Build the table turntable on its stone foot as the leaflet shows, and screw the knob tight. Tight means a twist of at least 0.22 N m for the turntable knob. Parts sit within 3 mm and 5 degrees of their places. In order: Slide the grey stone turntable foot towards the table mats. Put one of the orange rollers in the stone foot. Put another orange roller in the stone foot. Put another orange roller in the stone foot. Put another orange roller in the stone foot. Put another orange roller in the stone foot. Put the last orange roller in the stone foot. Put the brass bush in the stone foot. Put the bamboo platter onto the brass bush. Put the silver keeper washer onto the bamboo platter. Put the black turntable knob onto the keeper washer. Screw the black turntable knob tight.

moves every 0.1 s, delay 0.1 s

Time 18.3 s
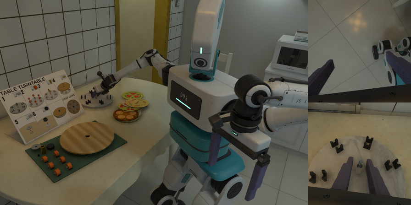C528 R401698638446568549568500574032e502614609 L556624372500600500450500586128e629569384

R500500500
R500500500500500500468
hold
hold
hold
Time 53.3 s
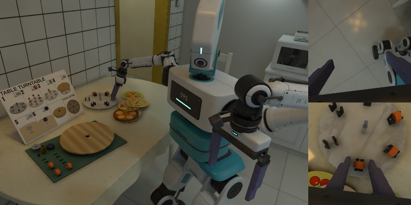C528 R433699632466594495484500599044e525618612 L556624372500600500450500586128e629570384

hold
hold
R500495500
R500489499
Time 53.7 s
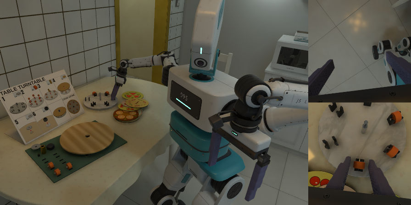C528 R433699632466594495484500599044e525618612 L556624372500600500450500586128e629570384

R500479497
R499471491500499500500e506495500
R497475475500497501500
R495484458499495501500
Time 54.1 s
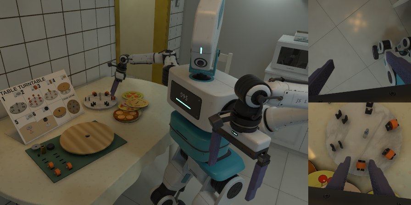C528 R433688629465594494483499599044e527615612 L556624372500600500450500586128e629569384

R492492445499494501500
R491497437499493501500e498499501
R492500434499492501500
R492500433499492502500
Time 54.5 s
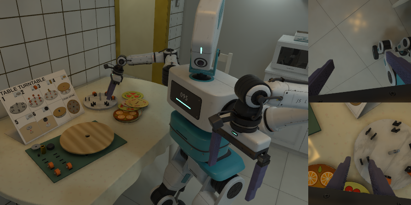C528 R429685604465593490473500596044e528613612 L556624372500600500450500586128e629569384

R492500433499492502500
R492500434499492501500e478501500
R492500434499492501500e473505499
R491500434498492502500
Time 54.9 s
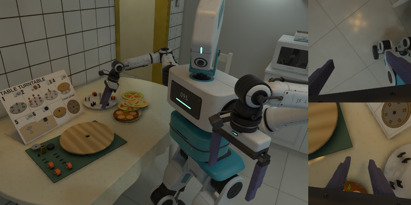C528 R426685575464592486462499593044e521612612 L556624372500600500450500586128e629569384

R492500434498492502500
R492500434499492501500
R492500434499492501500
R492500433499492502500
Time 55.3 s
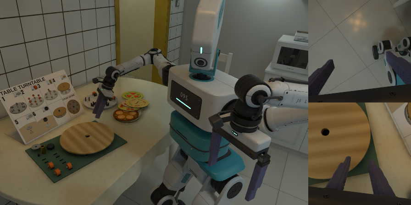C528 R422686546464591480451500587044e505613609 L556624372500600500450500586128e629569384

R492499434498492502500
R493499434498492501500
R492500434499493501500
R492499434499493502500
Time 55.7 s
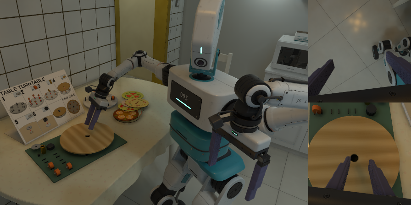C528 R419685516465590475441500581044e483614600 L556624372500600500450500586128e629569384

R492499434498492502500e457503460
R492500435498492502500e461500456
R492499435498492502500
R493500437499493501500
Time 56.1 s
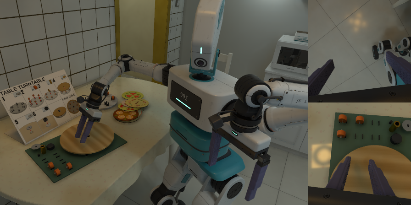C528 R415685487466589469432500574044e463616582 L556624372500600500450500586128e629569384

R494503447499494501500
R495506461498495501500
R497510479
R499512492499499501500
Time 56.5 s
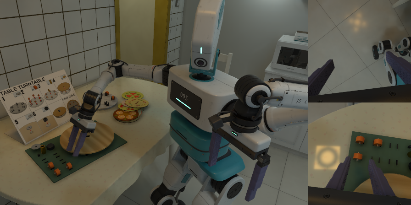C528 R413687466468588465426500568044e453618563 L556624371500600500450500586128e629569384

R499509499
hold
hold
hold
R500502499
